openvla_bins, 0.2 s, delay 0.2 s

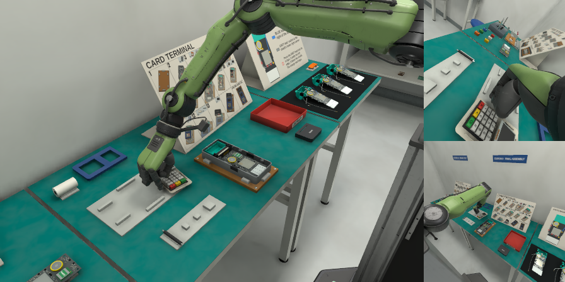R -135 116 866, 0 82 57, -62 44 -64, 0, tips 21 44 80, 18 48 125, 6 44 75, -10 40 66. Base. Camera 1443, 0 -82 -57

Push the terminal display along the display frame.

128 132 131 128 128 128 0 128 128 128 128 128 128 128 128 128 128 128 128 128 128 128
